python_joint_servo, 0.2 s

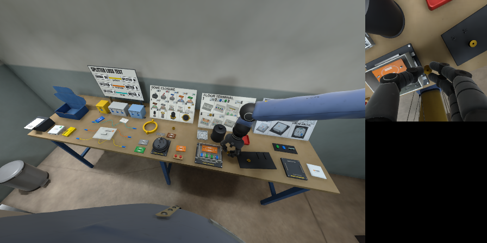R joints 96 32 -124 116 -60 -9 -80, 621 -143 92, 0 1 -100, -34 -94 -1, 10, tips 0 -17 176, 15 17 178, -15 16 178. Torso joints 883. Base. Camera 133 19 848, 64 22 -74, 32 -95 0
arm.servo_j([1.675, 0.558, -2.164, 2.032, -1.041, -0.158, -1.391])
arm.gripper.move(0.010)
arm.move_thumb(0.000, -0.017, 0.176)
arm.move_index(0.015, 0.017, 0.178)
arm.move_middle(-0.015, 0.016, 0.178)
torso.move(0.883)
base.move(0.000, 0.000, 0.000)

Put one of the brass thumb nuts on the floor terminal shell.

arm.servo_j([1.674, 0.516, -2.162, 2.012, -1.035, -0.145, -1.533])
arm.gripper.move(0.000)
arm.move_thumb(0.000, -0.015, 0.176)
arm.move_index(0.015, 0.014, 0.177)
arm.move_middle(-0.015, 0.014, 0.177)
torso.move(0.885)
